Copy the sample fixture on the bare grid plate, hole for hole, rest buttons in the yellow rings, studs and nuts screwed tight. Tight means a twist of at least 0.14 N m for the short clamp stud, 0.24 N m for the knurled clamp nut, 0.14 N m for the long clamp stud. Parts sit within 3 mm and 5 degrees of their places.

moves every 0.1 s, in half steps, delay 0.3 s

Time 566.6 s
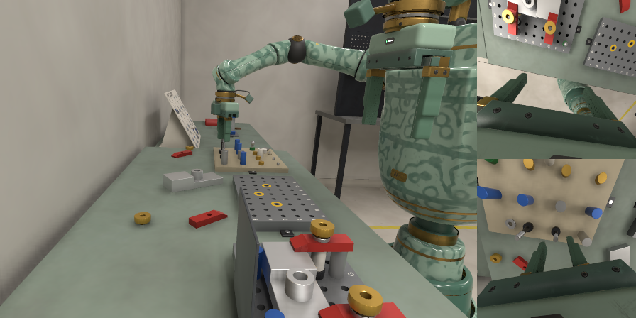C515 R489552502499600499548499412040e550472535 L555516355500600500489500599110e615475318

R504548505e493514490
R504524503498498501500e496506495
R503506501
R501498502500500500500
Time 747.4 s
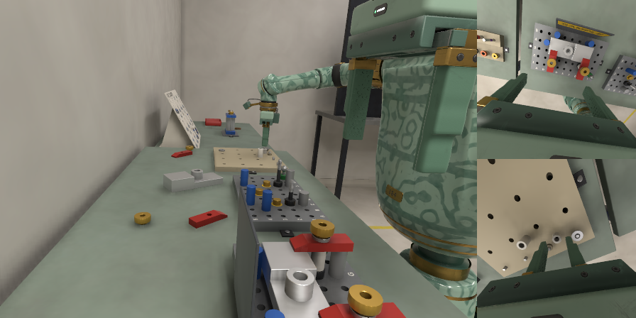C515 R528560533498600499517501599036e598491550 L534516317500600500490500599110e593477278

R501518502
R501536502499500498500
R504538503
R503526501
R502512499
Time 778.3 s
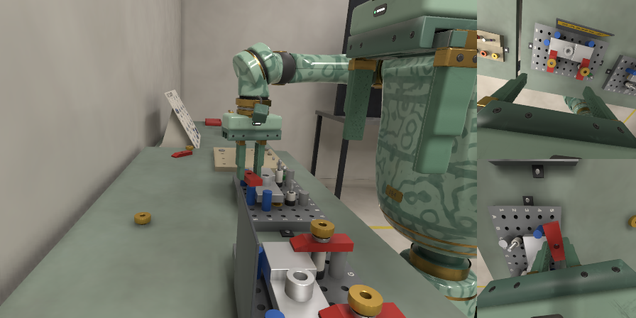C515 R510549398501600498409500458025e528492469 L534516316500600500490500599110e593477278

R576500521500392500500
R551520514502420499500
R522532505502452499500
R507526501499478498500
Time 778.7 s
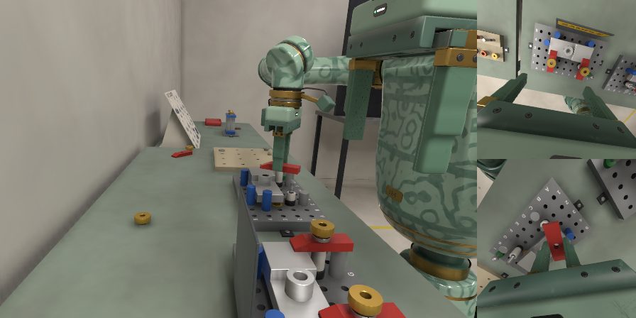C515 R526545403500600498469498405025e528495476 L534516316500600500490500599110e593477278

hold
hold
hold
hold
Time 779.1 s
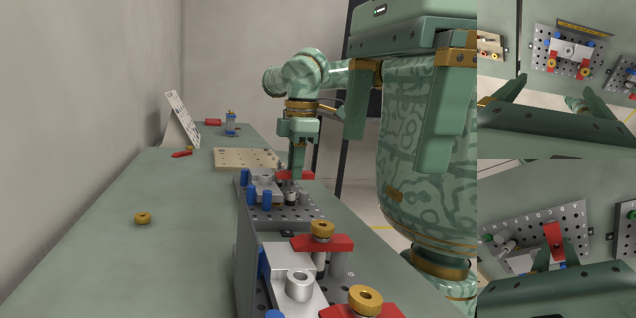C515 R533550405501600499509499400025e529502477 L534516316500600500490500599110e593477278

R499498503501500502500
R496498506e501506502
R498502505
R501506502
R502508499
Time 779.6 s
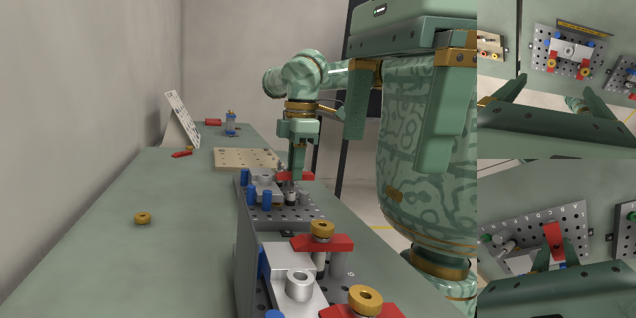C515 R533550405500600499509499400025e529502478 L534516316500600500490500599110e593477278

R502508499
R500508500
R500508500
R501508502
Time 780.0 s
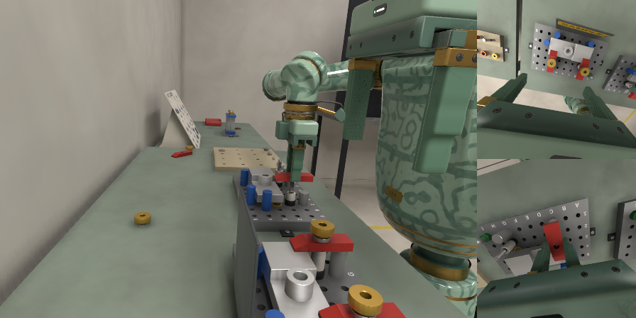C515 R532552406500600499509499400025e529504478 L534516317500600500490500599110e593477278

R503508501
R503508501
R502508499
R500508500
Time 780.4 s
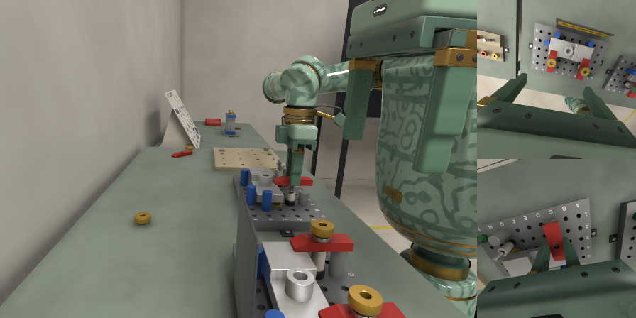C515 R532554406500600499509499400025e530506478 L534516317500600500490500599110e593477278

R500508500
R500508500
R503510501
R503510501
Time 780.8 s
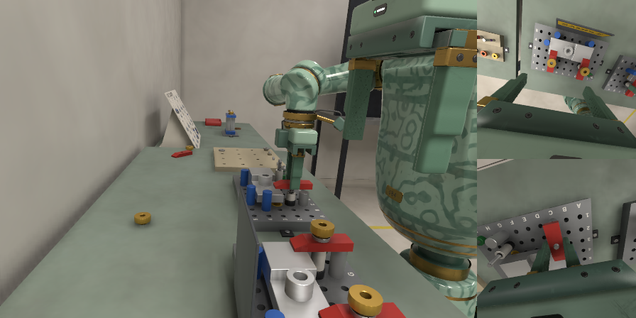C515 R532556406500600499509499400025e530507478 L534516316500600500490500599110e593477278

R503508501
hold
R500502500
hold
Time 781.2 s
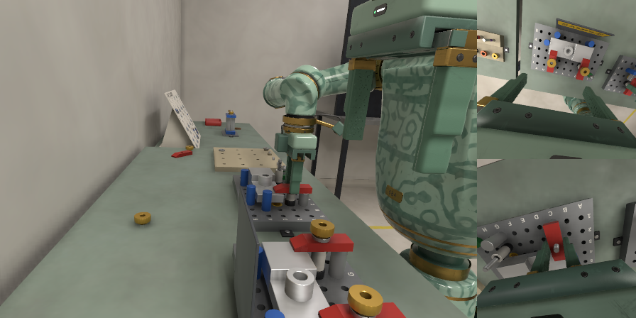C515 R532558406500600499509499400025e531509478 L534516316500600500490500599110e593477278

hold
R500498500
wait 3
R503500501500500500510
hold
